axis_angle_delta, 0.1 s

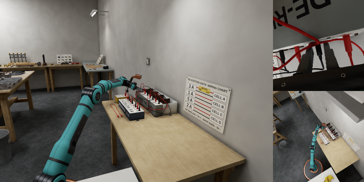R 1021 505 130, 77 -47 -43, 52 86 0, 24. Camera 76 -890 619, 51 81 -28, 85 -53 1

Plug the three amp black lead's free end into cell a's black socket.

position: -2.6 1.6 2.3; rotation: -0.57 0.67 0.47 2.1
